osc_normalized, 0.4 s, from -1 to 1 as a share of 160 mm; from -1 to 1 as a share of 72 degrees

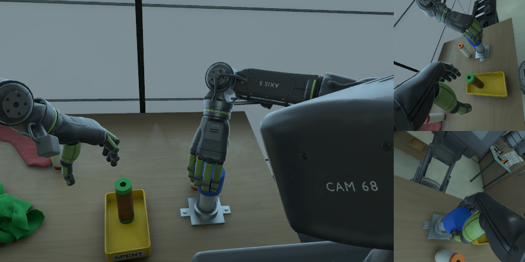R 434 35 137, 0 -1 -100, -95 32 0, 53, tips 13 14 124, 21 81 126, 4 83 125, -13 76 122, -28 78 109. L 403 293 206, 1 0 -100, -57 82 0, 74, tips 15 -2 125, 21 -91 125, 4 -91 125, -12 -91 121, -28 -93 108. Base. Camera -54 179 671, 77 -15 -63, -13 -99 8

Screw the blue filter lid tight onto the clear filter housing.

[-0.016, 0.007, -0.003, -0.001, -0.001, -0.645, 0.21, 0.010, 0.003, 0.000, 0.000, 0.000, 0.000, 0.000, 0.000, 0.000, 0.000, 0.000, 0.000, 0.000, 0.000, 0.000, 0.000, 0.000, 0.000, 0.000, 0.000, 0.000, -0.54, 0.000, 0.000, 0.000, 0.000, 0.000, 0.000, 0.000, 0.000, 0.000, 0.000, 0.000, 0.000, 0.000, 0.000, 0.000, 0.000, 0.000, 0.000]
